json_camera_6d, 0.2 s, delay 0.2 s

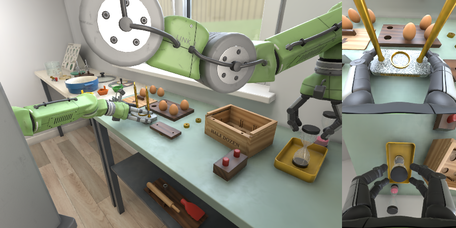R 380 38 499, 4 90 42, -72 -27 64, 48, tips 18 -32 147, 18 32 147, -18 32 147, -18 -32 146. L -144 -7 872, 68 9 73, 68 29 -67, 102, tips 18 64 149, 18 -55 151, -18 -72 146, -18 80 143. Base. Camera 390, -4 -90 -43
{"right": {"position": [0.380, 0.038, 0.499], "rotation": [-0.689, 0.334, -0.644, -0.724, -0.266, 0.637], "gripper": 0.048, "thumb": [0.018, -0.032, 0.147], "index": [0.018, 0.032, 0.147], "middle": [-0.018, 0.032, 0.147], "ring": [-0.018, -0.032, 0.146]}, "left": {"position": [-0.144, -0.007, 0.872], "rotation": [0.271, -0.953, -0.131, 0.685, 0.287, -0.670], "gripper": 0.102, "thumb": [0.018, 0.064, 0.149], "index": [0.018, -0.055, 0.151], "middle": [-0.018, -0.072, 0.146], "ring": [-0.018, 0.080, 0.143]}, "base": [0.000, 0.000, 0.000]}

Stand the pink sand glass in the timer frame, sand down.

{"right": {"position": [0.379, 0.015, 0.488], "rotation": [-0.689, 0.334, -0.644, -0.724, -0.266, 0.637], "gripper": 0.049, "thumb": [0.018, -0.033, 0.147], "index": [0.018, 0.033, 0.146], "middle": [-0.018, 0.033, 0.147], "ring": [-0.018, -0.033, 0.146]}, "left": {"position": [-0.144, -0.007, 0.872], "rotation": [0.269, -0.954, -0.131, 0.685, 0.285, -0.671], "gripper": 0.087, "thumb": [0.018, 0.060, 0.150], "index": [0.018, -0.039, 0.152], "middle": [-0.018, -0.048, 0.152], "ring": [-0.018, 0.048, 0.152]}, "base": [0.000, 0.000, 0.000]}
